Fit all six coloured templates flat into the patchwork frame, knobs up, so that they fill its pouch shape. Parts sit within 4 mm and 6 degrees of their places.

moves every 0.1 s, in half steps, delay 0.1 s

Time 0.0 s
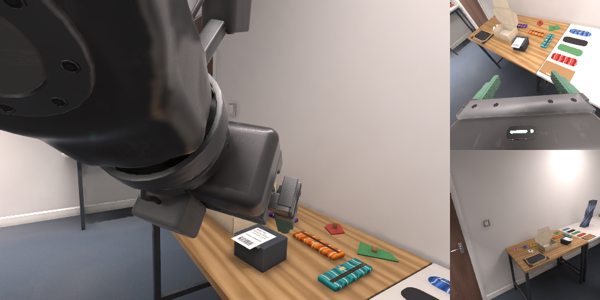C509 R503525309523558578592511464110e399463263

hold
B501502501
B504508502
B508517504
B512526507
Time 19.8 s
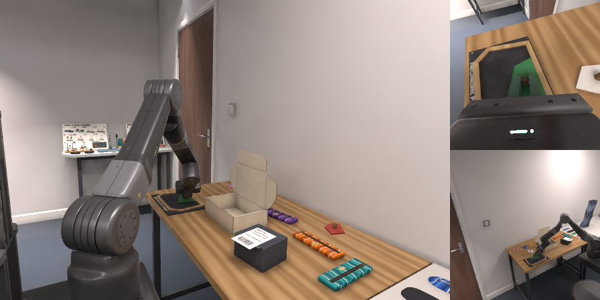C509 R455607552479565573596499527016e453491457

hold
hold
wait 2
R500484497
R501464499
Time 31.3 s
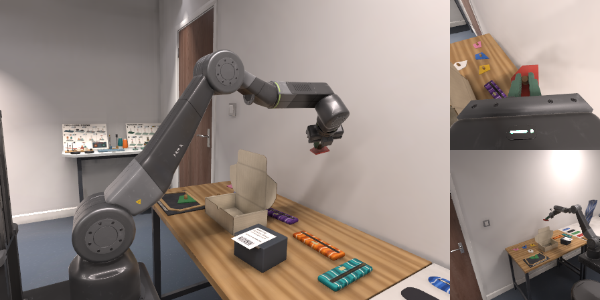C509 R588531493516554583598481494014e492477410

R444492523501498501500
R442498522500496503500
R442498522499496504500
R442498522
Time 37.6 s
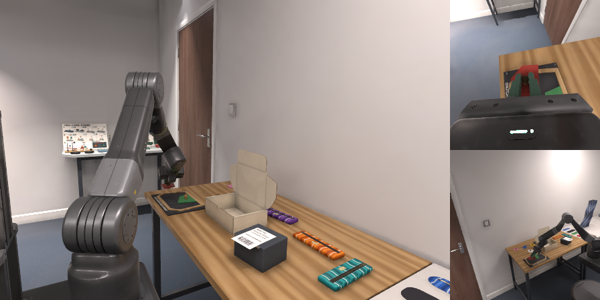C509 R432597560470565570592500540014e439489456

R500540497
R500524497
R500510497
hold
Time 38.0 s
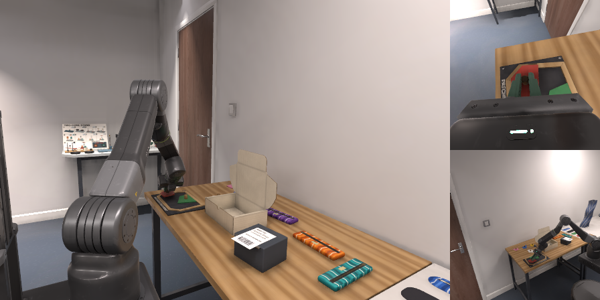C509 R432603560469564570592500540014e441492459

hold
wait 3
R499504496
R499510496
R499512496500498500500
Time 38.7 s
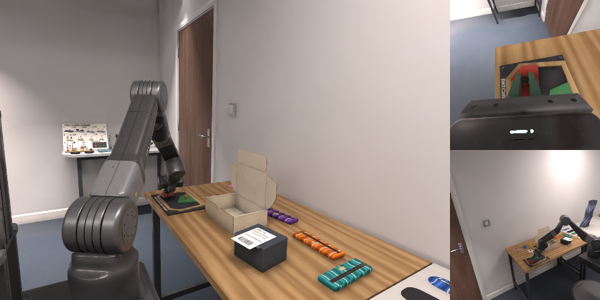C509 R431604559469564570592500540014e441492459

R500510497
R497506500
R494504500
R496502499
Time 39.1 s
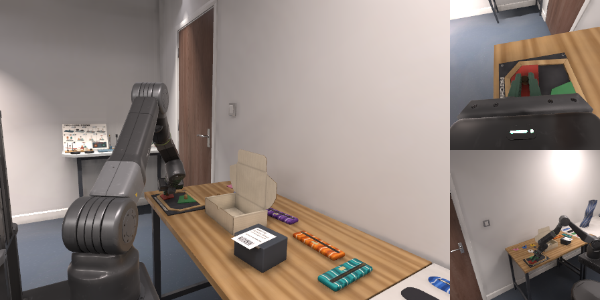C509 R431607559469564570591500541014e441494461

R497502497500500500519
hold
hold
hold
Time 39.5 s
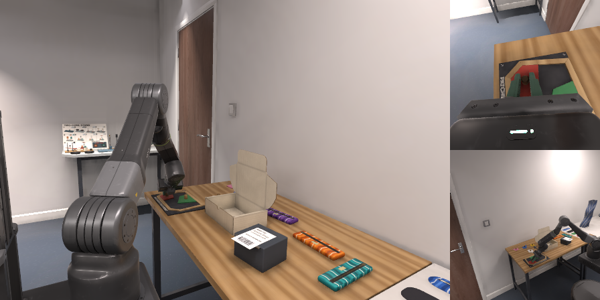C509 R431607559469565570591500541034e441494461

hold
hold
R501484499
R500470500
R499452499
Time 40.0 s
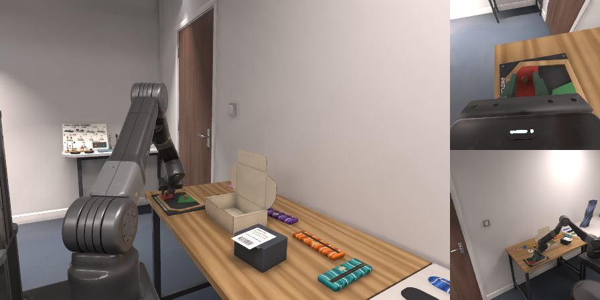C509 R431605560469565570591500541033e441494460

R500442497
R501440499
R501448499
R499466499
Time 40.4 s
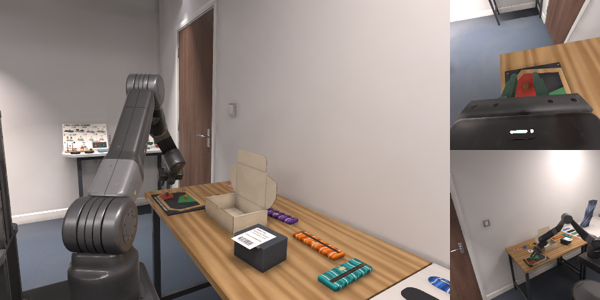C509 R431594560469565570591500541033e439488455

R499484499
R499494499
hold
hold
hold
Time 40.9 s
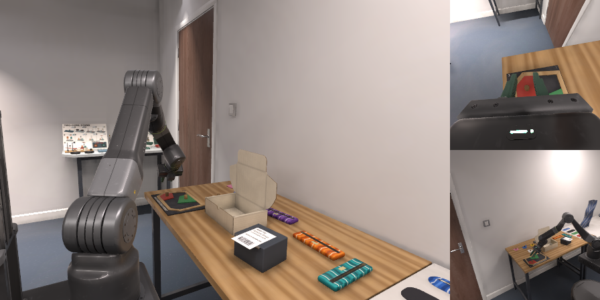C509 R430590560469565570591500541033e438486453

B500502500
B500508500
B500517500
B501526499
B501534499
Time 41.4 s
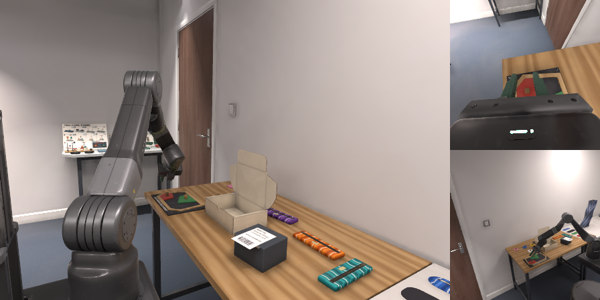C509 R429590562469564570591500541033e437486456

B501542499
B501549499
B501554499
B501559499
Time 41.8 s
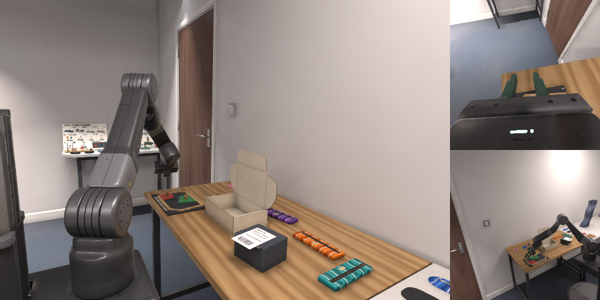C509 R419591581469565570591500540033e425486477

B502563499
B502566499
B501568499
B501568499
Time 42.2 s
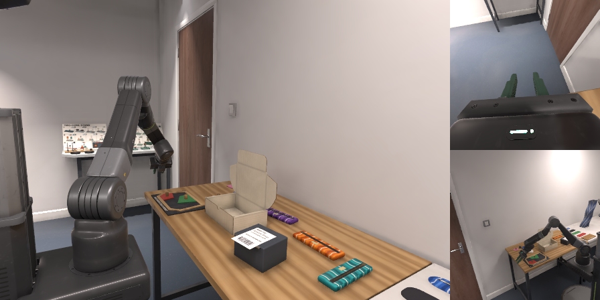C509 R407591607469565570592500540033e412486503

B501567499
B502566499
B502563499
B501558499
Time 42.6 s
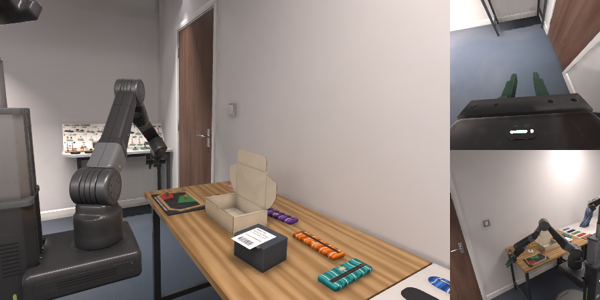C509 R393590633469565570592500540033e399486529

B501553499
B501547499
B501539499
B501531500
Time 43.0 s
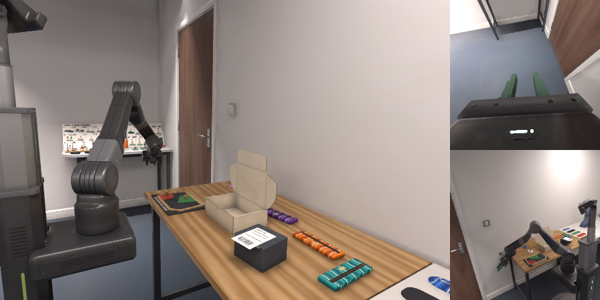C509 R384591651470565570592500540033e391486544

R501496496 B501524500
B500515500
B500506500
hold
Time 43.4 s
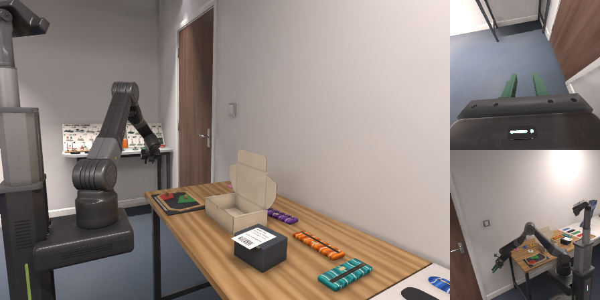C509 R379591661470565570592500540033e386485553

hold
hold
hold
hold
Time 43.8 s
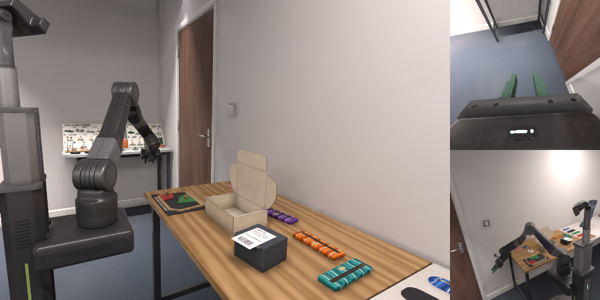C509 R379590661470565570592500540033e386486553

hold
R507498496500504500518
R517498494501508501537
R534500491504516501500
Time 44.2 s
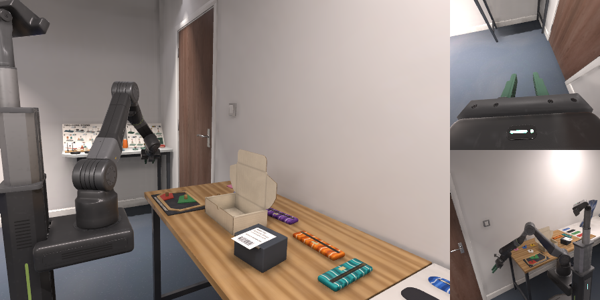C509 R380590660471565571593500538033e386485553

R552502487504524501500
R569500481504532501500
R583500478507540501500
R596502476508546500500
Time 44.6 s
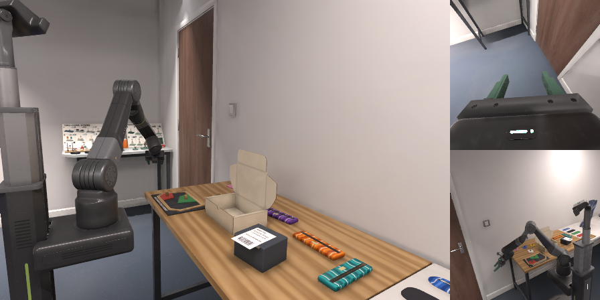C509 R393591658485562577598501518070e389484551

R606504472507550499500
R609504469506552497500
R609504469504554496500
R609506466503554494500
